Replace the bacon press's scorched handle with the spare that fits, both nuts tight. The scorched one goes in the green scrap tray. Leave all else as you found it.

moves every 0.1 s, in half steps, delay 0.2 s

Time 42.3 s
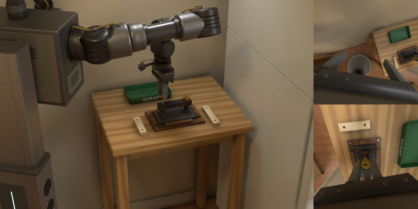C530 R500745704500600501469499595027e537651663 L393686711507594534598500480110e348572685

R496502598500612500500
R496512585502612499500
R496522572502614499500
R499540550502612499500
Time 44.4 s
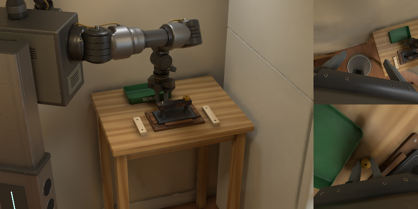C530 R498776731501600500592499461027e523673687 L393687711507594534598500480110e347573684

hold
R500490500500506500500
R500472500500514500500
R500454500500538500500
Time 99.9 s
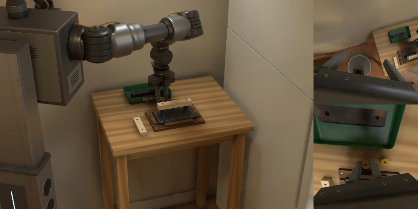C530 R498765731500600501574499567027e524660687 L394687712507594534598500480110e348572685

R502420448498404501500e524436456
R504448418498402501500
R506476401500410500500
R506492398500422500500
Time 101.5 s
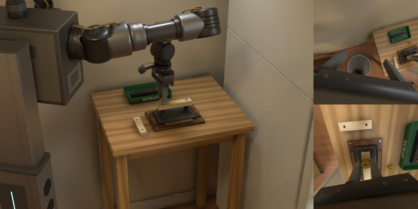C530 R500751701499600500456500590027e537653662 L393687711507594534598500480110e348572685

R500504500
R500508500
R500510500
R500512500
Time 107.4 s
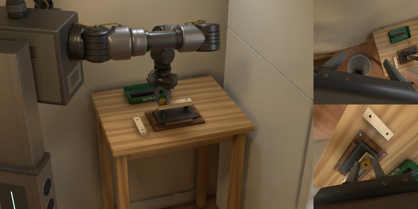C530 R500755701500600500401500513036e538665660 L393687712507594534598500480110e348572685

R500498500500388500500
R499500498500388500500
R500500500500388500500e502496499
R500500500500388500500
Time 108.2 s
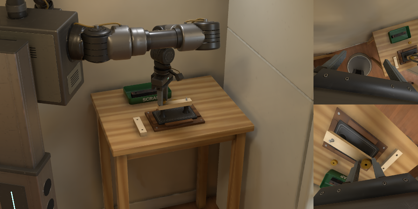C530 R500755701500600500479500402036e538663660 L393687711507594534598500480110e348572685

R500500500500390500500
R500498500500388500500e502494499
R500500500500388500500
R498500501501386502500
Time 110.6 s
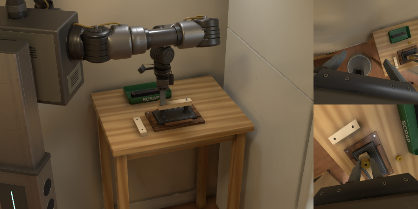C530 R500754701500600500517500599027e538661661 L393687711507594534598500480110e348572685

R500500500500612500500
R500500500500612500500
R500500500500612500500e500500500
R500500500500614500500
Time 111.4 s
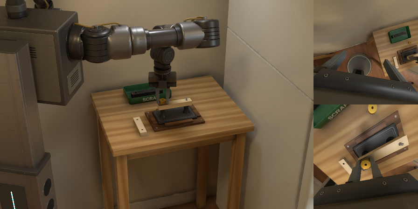C530 R500755701500600500596500472027e538663660 L393687711507594534598500480110e348572685

R500500500500612500500
R500500500500614500500
R500500500500612500500
R500500500500612500500e500500500
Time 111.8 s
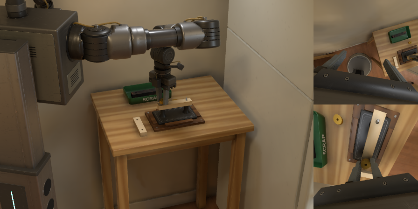C530 R500755701500600500555500417027e538663660 L393687711507594534598500480110e348572685

R500500500500612500500
R500500500500612500500
R500500500500612500500
R500500500500612500500e498496504
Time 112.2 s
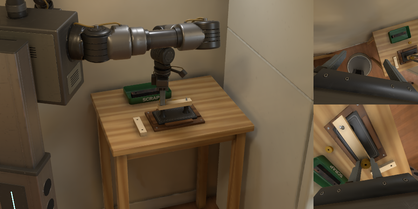C530 R500755701499600500479500402027e538664660 L393687711507594534598500480110e348572685

R500500500500612500500
R500500500500612500500
R500500500500612500500
R500500500500614500500
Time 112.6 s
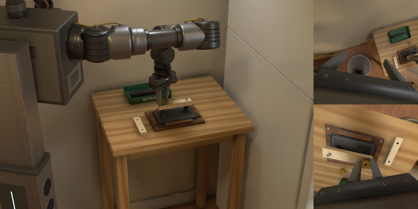C530 R500755701500600500416500446027e538664660 L393687711507594534598500480110e348572685

R500500500500608500500
R500500500500596500500
R500500500500574500500e498498504
R500500500500544500500
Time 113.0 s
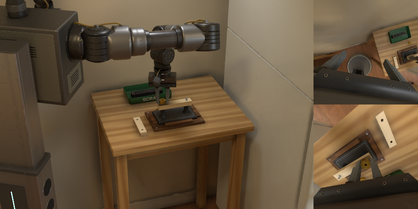C530 R500755701500600500402500521027e538665659 L393687711507594534598500480110e348572685

hold
hold
hold
R500498500500474500510
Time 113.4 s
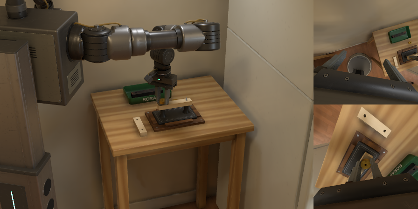C530 R500755701500600500411500546027e538664659 L393687711507594534598500480110e348572685

R500498500500444500508
R500498500500414500500
R500500500500398500500
R498500501500390500500e500494503
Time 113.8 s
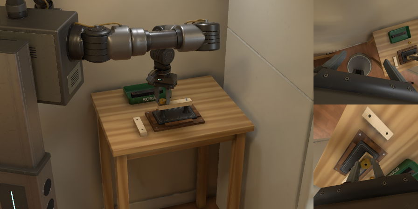C530 R500755701500600500402500522037e538664659 L393687712507594534598500480110e348572685

R498500501500388500500
R500500500500388500500
R499500498500388500500
R499500498500388500500e500492503
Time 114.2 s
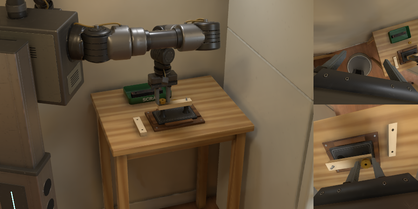C530 R500755701500600500421500439035e538664660 L393687712507594534598500480110e348572685

R500500500500388500500
R500500500502390499500
R500500500502388499500
R500498500500388500500
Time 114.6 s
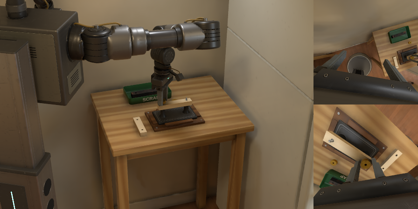C530 R500755701499600500478500402035e538663660 L393687711507594534598500480110e348572685

R500498500500388500500
R498500501500388500500e498492507
R500500500500388500500
R498498501500388500500
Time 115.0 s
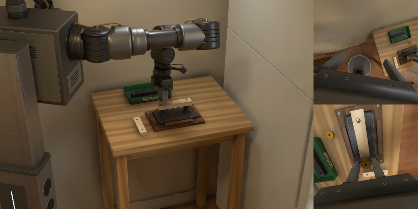C530 R500755701500600500554500416035e538663660 L393687711507594534598500480110e348572685

R499500498500390500500
R500500500500388500500
R502500499500388500500e502492499
R500500500500388500500
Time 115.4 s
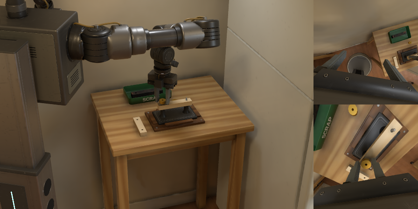C530 R499755701500600500598500480035e538662661 L393687711507594534598500480110e348572685

R500500500500388500500
R500500500500388500500
R500498500500390500500
R499498498500388500500e502494499
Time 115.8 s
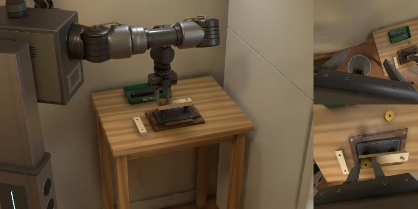C530 R500755701500600499583500556035e538662661 L393687711507594534598500480110e348572685

R499500498500388500500
R500500500500390500500
R498500501500392500500
R500500500500406500500e502492499
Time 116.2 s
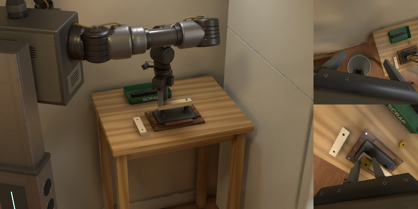C530 R500755701501600500518500598035e538661661 L393687711507594534598500480110e348572685

R500500500500430500485
R500498500500484500500
R499500498500536500500
R500500500500580500500
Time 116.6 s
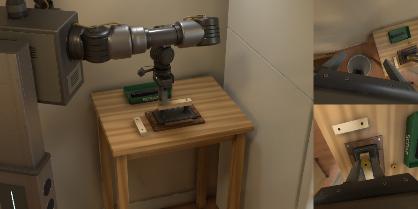C530 R500755701500600500461500592031e538660661 L393687711507594534598500480110e348572685

R500500500500602500500
R498500501500610500500
R498500501501610502504e500498500
R498500501501612502500
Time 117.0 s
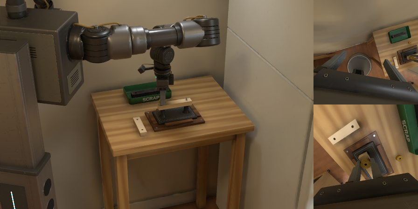C530 R500755701501600500517500599027e538662661 L393687711507594534598500480110e348572685

R498500501500614500500
R498500501500612500500
R498500501500612500500
R498500501500612500500e502498499
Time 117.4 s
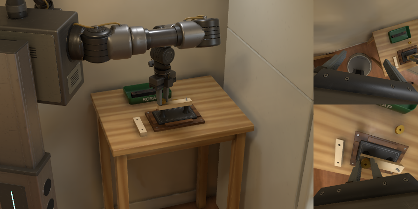C530 R500755701500600500587500549027e538662661 L393687711507594534598500480110e348572685

R500500500500612500500
R500500500500612500500
R500500500500612500500
R500500500500612500500
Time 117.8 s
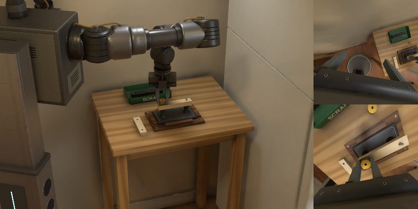C530 R500755701500600500596500472027e538662660 L393687711507594534598500480110e348572685

R500500500500612500500e500500500
R500500500500614500500
R500500500500614500500
R500500500500612500500
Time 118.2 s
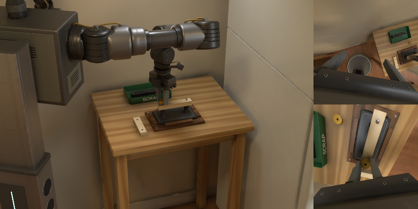C530 R500755701500600500546500411027e538663660 L393687711507594534598500480110e348572685

R500500500500610500500e500500500
R500500500500612500500
R500500500500612500500
R500500500500614500500
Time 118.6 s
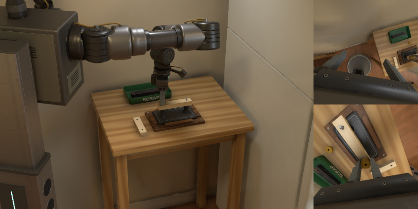C530 R500755701500600500480500402027e538663660 L393687711507594534598500480110e348572685

R500500500500612500500e500500500
R500500500500610500500
R500500500500612500500
R500500500500614500500
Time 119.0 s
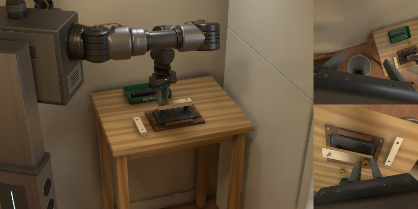C530 R500755701500600500416500446027e538664660 L393686711507594534598500480110e348572685

R500500500500610500500e498498504
R500500500500594500500
R500500500500574500500
R500500500500544500500
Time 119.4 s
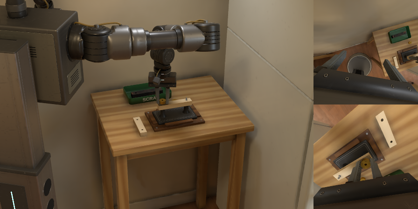C530 R500755701500600500404500528027e538664660 L393687711507594534598500480110e348572685

hold
hold
hold
R499500498500474500510
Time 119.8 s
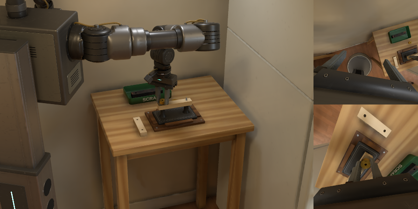C530 R500755701500600500411500546027e538664660 L393687711507594534598500480110e348572685

R499500498500444500508
R499500498500416500500
R500500500500398500500
R500498500500390500500e500492503
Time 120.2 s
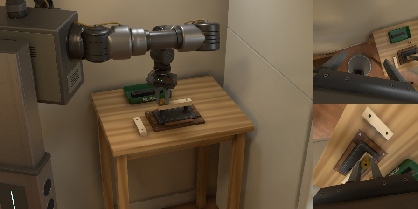C530 R500755701500600500402500522034e538665659 L393687712507594534598500480110e348572685

R500500500500390500500
R498500501500388500500
R498500501500386500500
R500500500500388500500
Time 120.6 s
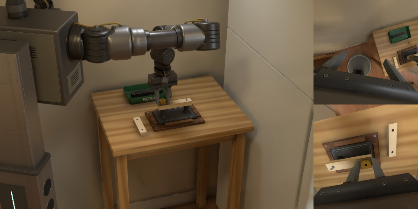C530 R500755701500600500415500447035e538664660 L393687711507594534598500480110e348572685

R500500500500390500500e500492503
R499498498500388500500
R500498500500388500500
R500500500500388500500
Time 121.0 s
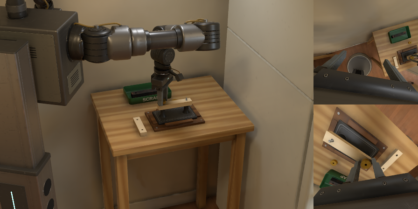C530 R500755701499600500488500401035e538663660 L394687711507594534598500480110e348572685

R500500500502388499500
R500500500502388499500e498496504
R500500500500388500500
R498498501500388500500
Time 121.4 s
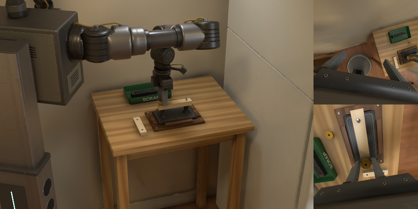C530 R500755701500600500554500416035e538663660 L393687712507594534598500480110e348572685

R499500498500390500500
R499500498500388500500e498494504
R500500500500386500500
R500498500500386500500
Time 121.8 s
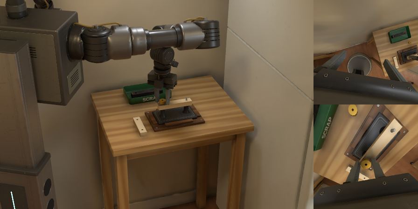C530 R500755701500600500598500480035e538662661 L393687712507594534598500480110e348572685

R500500500500388500500
R500500500500388500500e502494499
R500500500500388500500
R500498500500390500500
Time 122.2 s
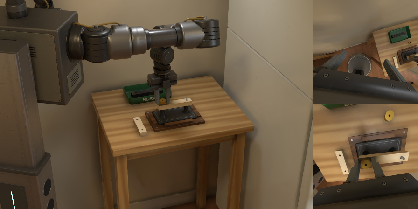C530 R500755701500600500582500557035e538662661 L393687711507594534598500480110e348572685

R500500500500388500500
R500500500500388500500e498492504
R500500500500390500500
R500498500500406500500
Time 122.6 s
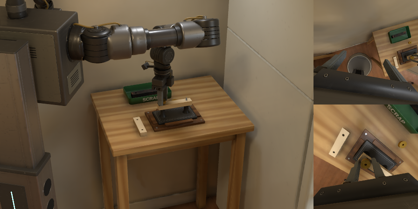C530 R500755701500600500518500598035e538661661 L393687711507594534598500480110e348572685

R499500498500430500485
R500500500500484500500
R500500500500538500500
R500500500500580500500
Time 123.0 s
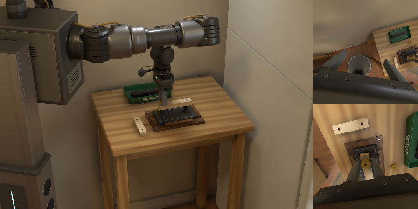C530 R500755701500600500460500592028e538661661 L393687711507594534598500480110e348572685

R500500500500602500500
R500500500500610500500e500498503
R500500500500612500504
R500500500500612500500
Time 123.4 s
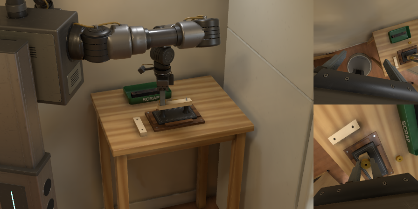C530 R500755701500600500517500599027e538661661 L393687712507594534598500480110e348572685

R500500500500612500500
R500500500500612500500
R500500500500612500500e500502500
R500500500500612500500
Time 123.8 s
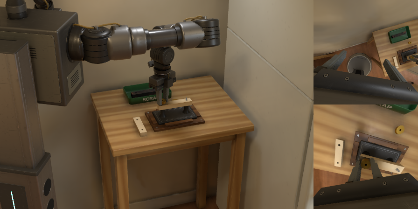C530 R500755701500600500587500549027e538662661 L393687712507594534598500480110e348572685

R500500500500614500500
R500500500500612500500e500502500
R500500500500608500500
R500500500500584500500
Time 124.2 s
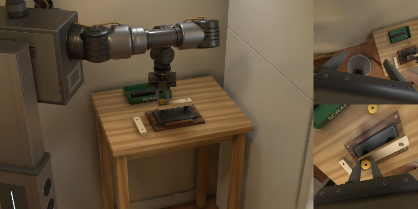C530 R500755701500600500596500472027e538663661 L393687711507594534598500480110e348572685

R500500500500556500500
R500500500500540500500
R500500500500536500500
R500500500500536500500
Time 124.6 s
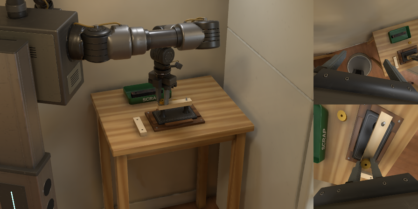C530 R500755701500600500575500433027e538663660 L393687711507594534598500480110e348572685

R500500500500542500500e502496499
R500500500500566500500
R500500500500594500500
R500500500500608500500
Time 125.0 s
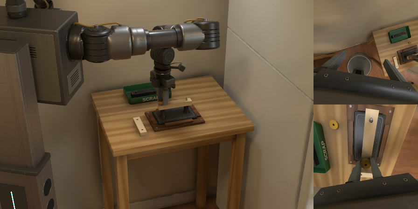C530 R500755701500600500552500415027e538663660 L393687711507594534598500480110e348572685

R498500501500612500500e502498499
R498500501500610500500
R498500501500612500500
R498500501500612500500
